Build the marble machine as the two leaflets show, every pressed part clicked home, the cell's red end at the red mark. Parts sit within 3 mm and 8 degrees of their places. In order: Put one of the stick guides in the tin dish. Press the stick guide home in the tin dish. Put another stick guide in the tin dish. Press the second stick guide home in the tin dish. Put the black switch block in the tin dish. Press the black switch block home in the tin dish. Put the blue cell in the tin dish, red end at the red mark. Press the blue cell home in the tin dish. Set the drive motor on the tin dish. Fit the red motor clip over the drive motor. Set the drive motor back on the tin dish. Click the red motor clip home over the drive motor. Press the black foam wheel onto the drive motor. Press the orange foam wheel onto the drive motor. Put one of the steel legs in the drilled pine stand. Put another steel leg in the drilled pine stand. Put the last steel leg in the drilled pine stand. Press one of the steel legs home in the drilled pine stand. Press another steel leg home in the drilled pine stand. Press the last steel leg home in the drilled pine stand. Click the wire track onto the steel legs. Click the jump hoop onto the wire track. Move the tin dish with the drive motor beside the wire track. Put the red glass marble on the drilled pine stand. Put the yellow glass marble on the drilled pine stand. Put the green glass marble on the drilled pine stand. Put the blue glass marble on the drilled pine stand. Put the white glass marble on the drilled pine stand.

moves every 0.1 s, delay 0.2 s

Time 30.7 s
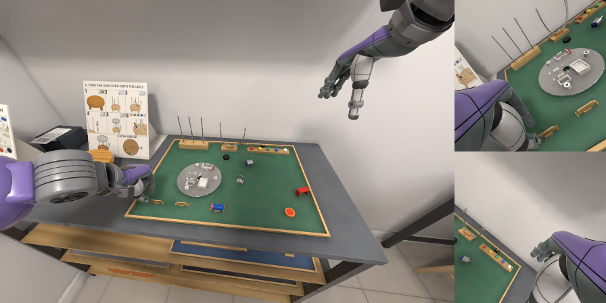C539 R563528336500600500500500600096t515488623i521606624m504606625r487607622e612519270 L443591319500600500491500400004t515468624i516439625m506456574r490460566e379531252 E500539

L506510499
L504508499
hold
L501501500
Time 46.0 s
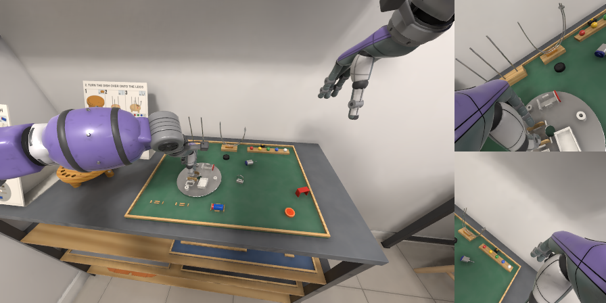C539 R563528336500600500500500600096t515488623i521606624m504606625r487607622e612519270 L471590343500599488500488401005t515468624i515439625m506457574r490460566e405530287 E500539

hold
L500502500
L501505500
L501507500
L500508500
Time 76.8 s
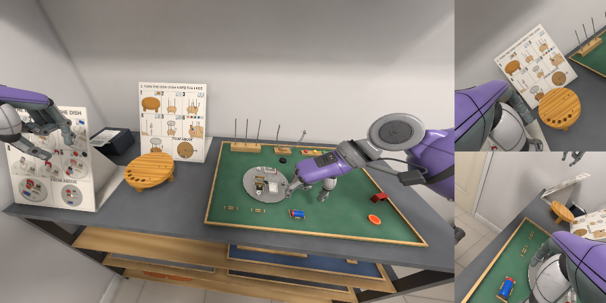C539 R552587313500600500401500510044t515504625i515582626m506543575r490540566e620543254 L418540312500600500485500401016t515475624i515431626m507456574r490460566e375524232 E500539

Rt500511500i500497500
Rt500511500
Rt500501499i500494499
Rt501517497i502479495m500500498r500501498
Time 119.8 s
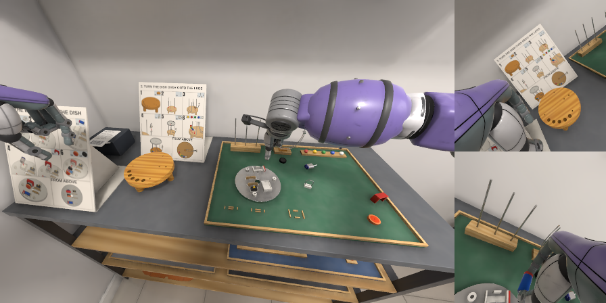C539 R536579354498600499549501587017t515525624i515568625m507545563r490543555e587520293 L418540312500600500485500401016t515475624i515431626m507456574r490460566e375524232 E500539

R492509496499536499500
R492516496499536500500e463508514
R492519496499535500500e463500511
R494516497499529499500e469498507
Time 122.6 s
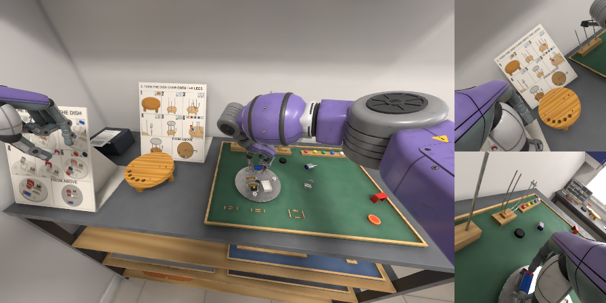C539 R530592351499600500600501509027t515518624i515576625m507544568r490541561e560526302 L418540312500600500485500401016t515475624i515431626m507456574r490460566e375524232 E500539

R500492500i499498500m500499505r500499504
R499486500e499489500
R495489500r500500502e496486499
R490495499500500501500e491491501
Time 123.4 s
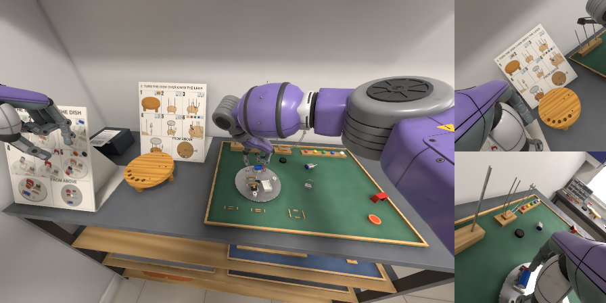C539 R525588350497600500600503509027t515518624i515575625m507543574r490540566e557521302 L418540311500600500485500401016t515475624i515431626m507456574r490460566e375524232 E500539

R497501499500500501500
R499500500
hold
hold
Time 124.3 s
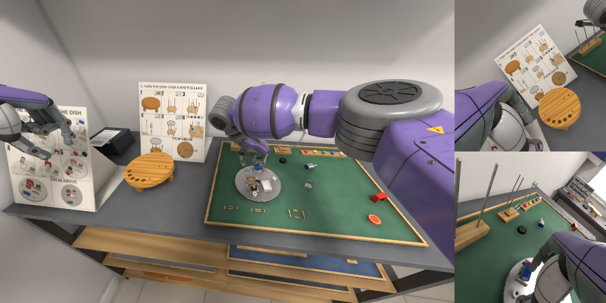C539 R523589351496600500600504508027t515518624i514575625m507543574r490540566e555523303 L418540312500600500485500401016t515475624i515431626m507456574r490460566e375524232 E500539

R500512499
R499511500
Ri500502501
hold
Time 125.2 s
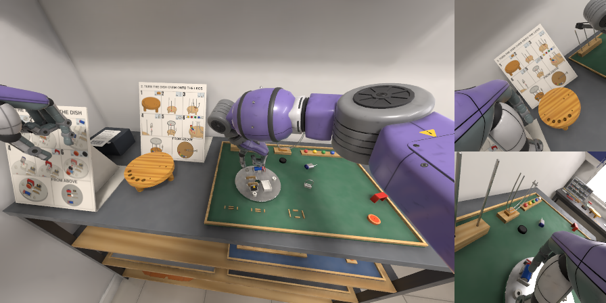C539 R523590351498600500600502508026t515518624i515574626m507544574r490540566e555523303 L418540312500600500485500401016t515475624i515431626m507456574r490460566e375524232 E500539

R500461500i500500499e503476497
R499473500i499499499
R500492500
hold
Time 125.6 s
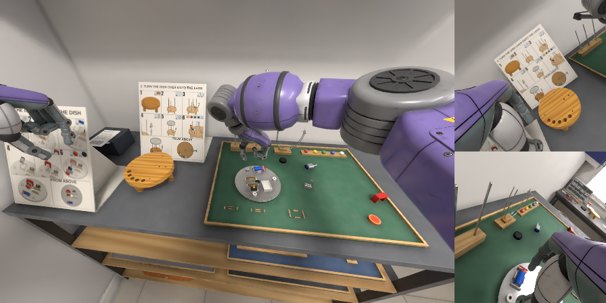C539 R523578351496600500600504509027t515518624i516576626m507544574r490540566e556516302 L418540312500600500485500401016t515475624i515431626m507456574r490460566e375524232 E500539

hold
hold
B500498500
B500493500
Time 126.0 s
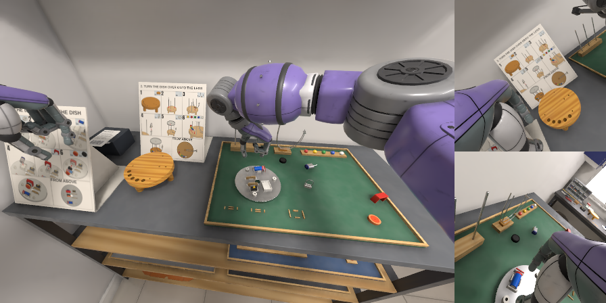C539 R523577350496600499600504509027t515518624i515576626m507544574r490540566e556516302 L418540312500600500485500401016t515475624i515431626m507456574r490460566e375524232 E500539

B499488500
B498483500
B498478500
B498474500
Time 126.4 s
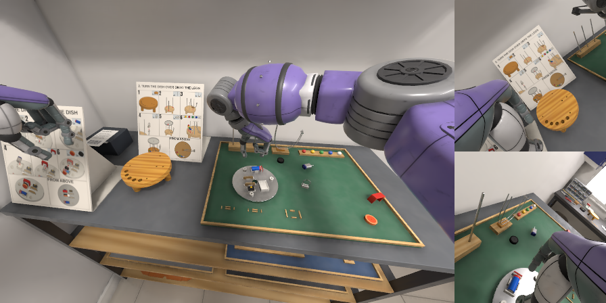C539 R523577350496600499600504508027t515518624i515576626m507544574r490540566e556516302 L418540312500600500485500401016t515475624i515431626m507456574r490460566e375524232 E500539

B498471500
B498468500
R500500500 B497466500
B497464500
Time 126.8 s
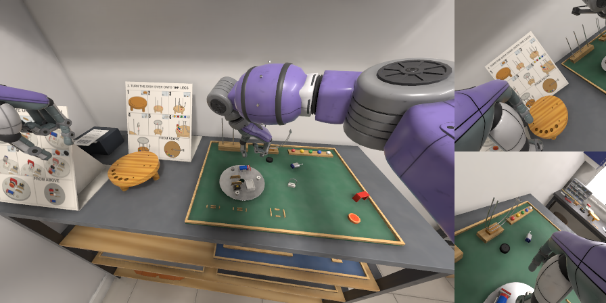C539 R523577350496600499600504508027t515518624i515576626m507544574r490540566e556516302 L418540312500600500485500401016t515475624i515431626m507456574r490460566e375524232 E500539

B497463500
B497463500
B497463501
B498465501
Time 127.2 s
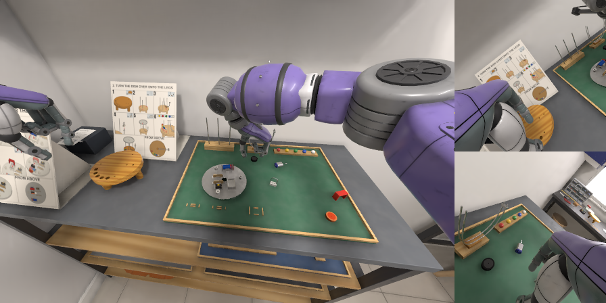C539 R523577351496600499600504509027t515518624i515576626m507544574r490540566e554516302 L418540312500600500485500401016t515475624i515431626m507456574r490460566e373524232 E500539

B498467500
B497469500
B497472500
B498477500
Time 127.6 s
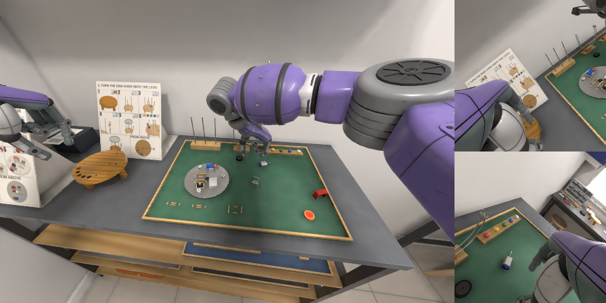C539 R523577350496600499600504509027t515518624i515576626m507544574r490540566e556516302 L418540311500600500485500401016t515475624i515431626m507456574r490460566e375524232 E500539

B499482500
B499485500
B499490500
hold
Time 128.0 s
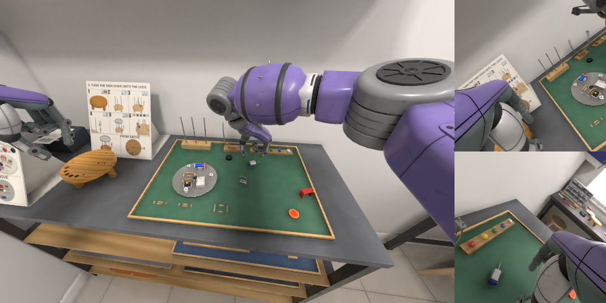C539 R523577350496600499600504509027t515518624i515576626m507544574r490540566e555516302 L418540312500600500485500401016t515475624i515431626m507456574r490460566e374524232 E500539

hold
hold
hold
hold
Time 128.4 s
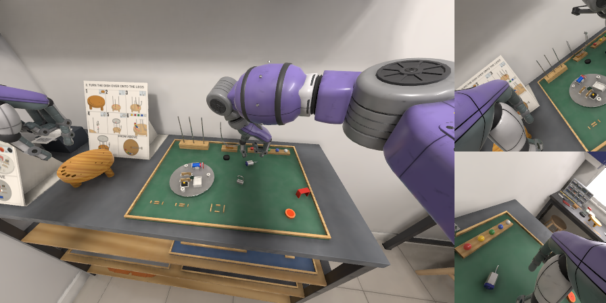C539 R523577350496600499600504509027t515518624i515576626m507544574r490540566e556516302 L418540312500600500485500401016t515475624i515431626m507456574r490460566e375524232 E500539

hold
hold
R500502502500494500500t500501500i500498500
R501504503500487500500t500505500i500494500
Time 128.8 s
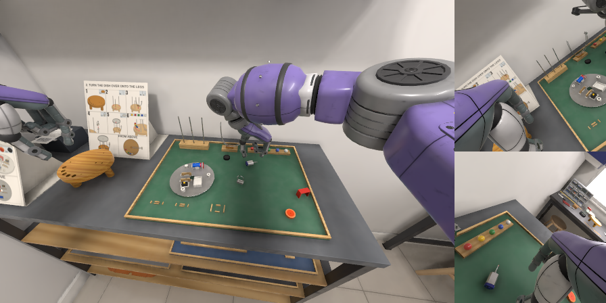C539 R523577351496600499599504509027t515518624i515576626m507544574r490540566e556516302 L418540312500600500485500401016t515475624i515431626m507456574r490460566e375524232 E500539

R502506506501477500500
R503508508501468500500t500504500i500495500
R503510509501463500500t500501500e525496496
R503511509501462500500t500505499i501493498m500500499r500500499e526496494
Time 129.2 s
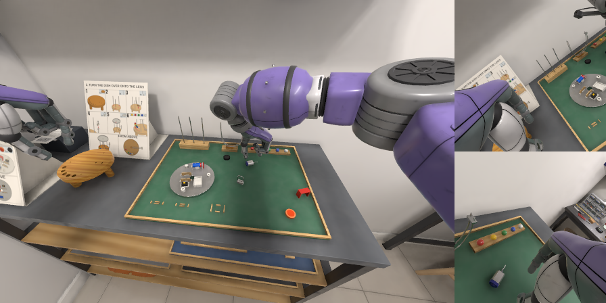C539 R524581353497600498588504547019t515523624i515570626m507544574r490540566e562516301 L418540312500600500485500401016t515475624i515431626m507456574r490460566e375524232 E500539

R502510509501462500500t500501500i500499500m499500500r500499500e528499493
R503510509501463500500t500501500i500498500r500499500e529502492
R503510509501462500500t500504499i500496499m500500499r500500499e530502490
R503509509501461500500t500500501i500501500m500500501r500501500
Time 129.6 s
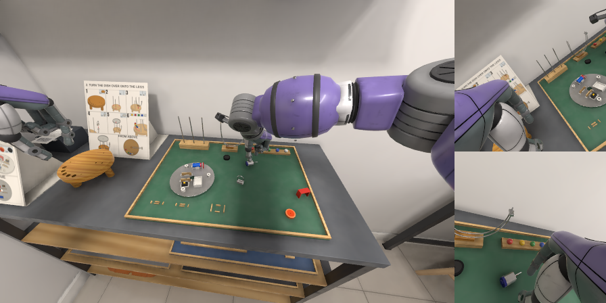C539 R525585357499600498555502583016t515525624i515567625m506543574r490540566e574515298 L418540312500600500485500401016t515475624i515431626m507456574r490460566e375524232 E500539

R503509510502460500500m500500501
R504511509501461500500t500498501r500500501
R504511508501466501500e518508492
R502509507501475501500e510504495
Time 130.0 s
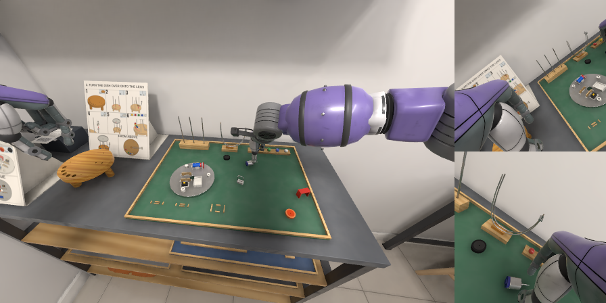C539 R526589361501600499493501600016t515525625i515568625m506543575r490540566e585519294 L418540312500600500485500401016t515475624i515431626m507456574r490460566e375524232 E500539

R501505504501486501500
hold
hold
R500500501
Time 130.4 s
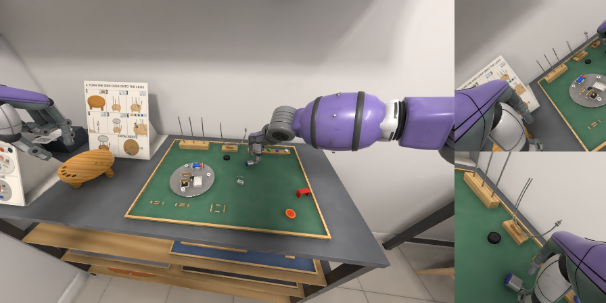C539 R526592363500600500475500597016t515525625i515568625m506543575r490540566e588520292 L418540312500600500485500401016t515475624i515431626m507456574r490460566e375524232 E500539

R500500501500500500500
R500500500
hold
R499502500
R497505499
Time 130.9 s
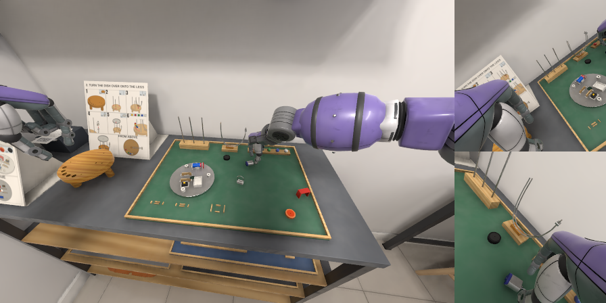C539 R526592363500600500475500597016t515525625i515568625m506543575r490540566e588520292 L418540312500600500485500401016t515475624i515431626m507456574r490460566e375524232 E500539

R494510498
R493512498
R494511499
R496506499500501500500
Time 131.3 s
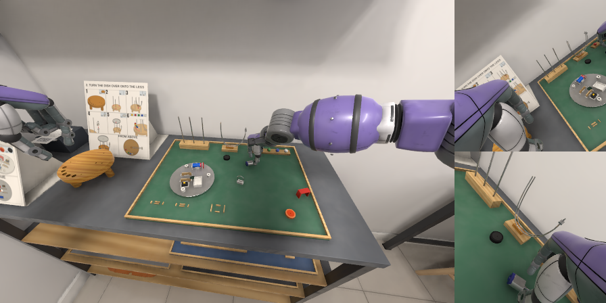C539 R524595362500600500475500597016t515525625i515568625m506543575r490540566e586522293 L418540312500600500485500401016t515475624i515431626m507456574r490460566e375524232 E500539

R498503499
hold
hold
Rt500505500i500498500
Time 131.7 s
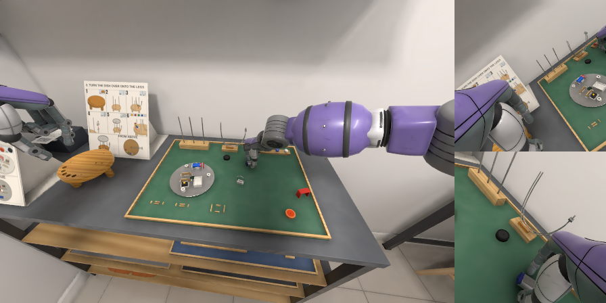C539 R523597362500600500475500597016t515525625i515568625m506543575r490540566e585523294 L418540312500600500485500401016t515475624i515431626m507456574r490460566e375524232 E500539

Rt500507500i500496500
Ri500495500
Rt500506500i500495500
Rt500505500i500495500
Rt500504499i500496499
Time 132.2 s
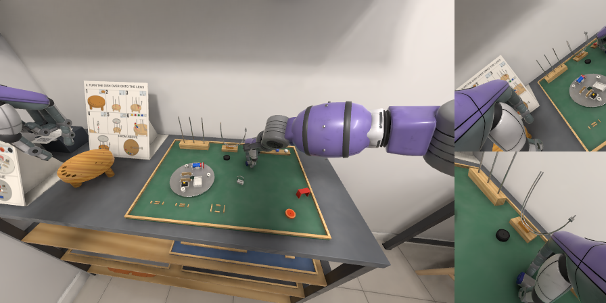C539 R523597362500600500475500597008t515531625i516564626m506543575r490540566e585523294 L418540312500600500485500401016t515475624i515431626m507456574r490460566e375524232 E500539

Rt501511496i502489496m500500497r500500498
Rt502519493i503482493r500500497
R500499500t502520492i503481493m500500497
R500494500t502520492m500500497r500500497
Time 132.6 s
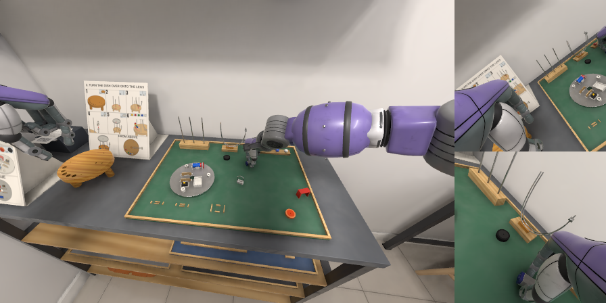C539 R523597362500600500475500597006t515532625i516562625m506544573r490540565e585523294 L418540312500600500485500401016t515475624i515431626m507456574r490460566e375524232 E500539

R500490500t502520493m500500497r500500497
R500493500m500500497
R500497500m500500497r500500497
hold
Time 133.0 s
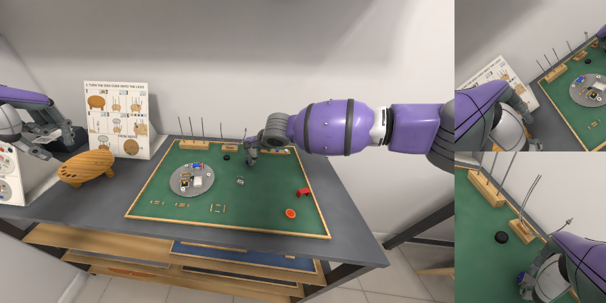C539 R523594362500600500475500597005t515533624i516562625m506544569r490540561e586522294 L418540312500600500485500401016t515475624i515431626m507456574r490460566e375524232 E500539

Rm500500497r500501497
R499497500500499500500
R493484497500494500500i503481493m500500497r500501498
R486470493500488500500e500481498
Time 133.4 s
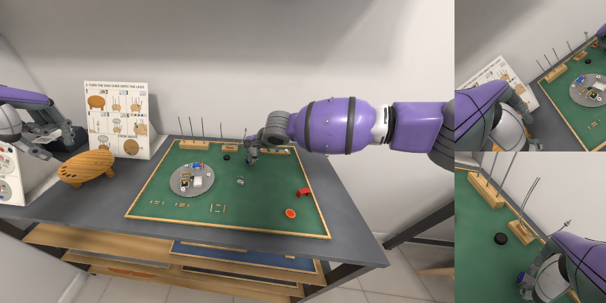C539 R523594362500600500475500597005t515533624i516562625m506544566r490541558e586522294 L418540312500600500485500401016t515475624i515431626m507456574r490460566e375524232 E500539

R476467487500479500500
R466471482500470501500m500501498r500501499
R460484479499465501500
R457494478499463501500
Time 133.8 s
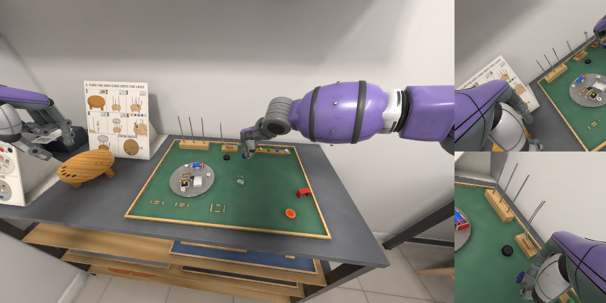C539 R515582358500600500452500588005t515533624i516562625m506544564r490542557e586515293 L418540312500600500485500401016t515475624i515431626m507456574r490460566e375524232 E500539

R455500478500462501500
R455501477500461501500
R455504477500461501500e471523513
R457508477500462502500e465523513
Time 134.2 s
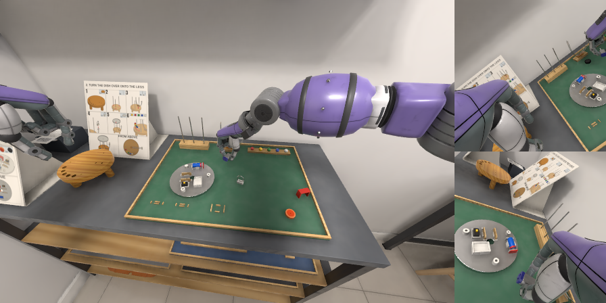C539 R494579347499600499410499543006t515533624i516562625m506545562r490543556e578521297 L418540312500600500485500401016t515475624i515431626m507456574r490460566e375524232 E500539

R463519481500467502500e465526510
R470527484500473501500
R483521491500484500500
R494507497
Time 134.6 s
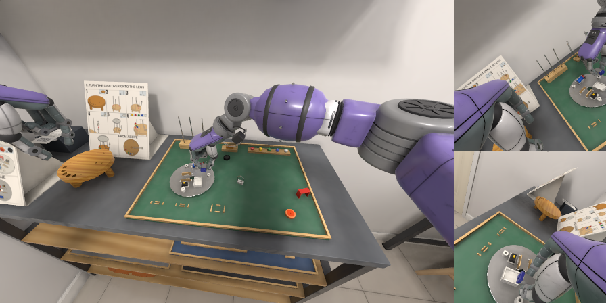C539 R479585339498600498400498499006t515533624i516562625m506545562r490543556e563532302 L418540312500600500485500401016t515475624i515431626m507456574r490460566e375524232 E500539

hold
hold
hold
hold
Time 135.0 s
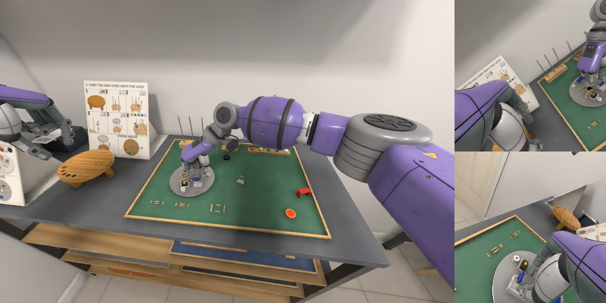C539 R476588337498600498401498490006t515533624i516562625m506545562r490543556e561534302 L418540312500600500485500401016t515475624i515431626m507456574r490460566e375524232 E500539

R500501501501500500500
R500503501
R500505501
R500506500
R500506500
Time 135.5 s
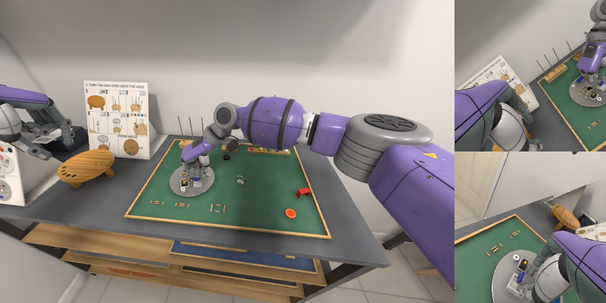C539 R476590338498600499401498490006t515533624i516562625m506545562r490543556e561534302 L418540312500600500485500401016t515475624i515431626m507456574r490460566e375524232 E500539

R500506500
R500504500
R500502500t501515495i502486495
R500501500t500505499i500495499
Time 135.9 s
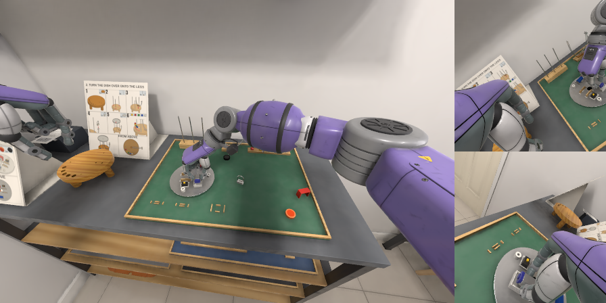C539 R476592338498600499401498490006t515533624i516562625m506545562r490543556e561536302 L418540312500600500485500401016t515475624i515431626m507456574r490460566e375524232 E500539

Rt500499500i500501500
Rt500499500i500501500
Rt500498500i500502500
Rt500498500i500502500
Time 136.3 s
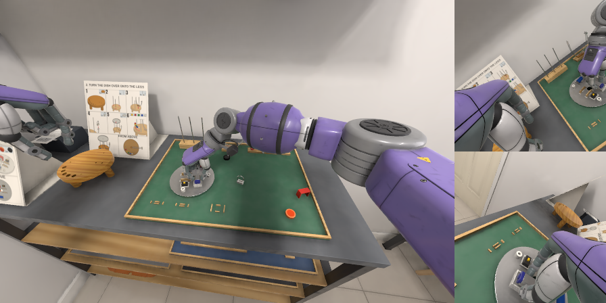C539 R476592338498600499401498490008t515532624i515564625m506545562r490543556e561536302 L418540312500600500485500401016t515475624i515431626m507456574r490460566e375524232 E500539

Rt500494500i500505500m500500502r500499502
Rt500493500i500504500m500499506r500499505
Rt500495500i500502500m500498507r500499505
Rt500498500m500499507r500499506
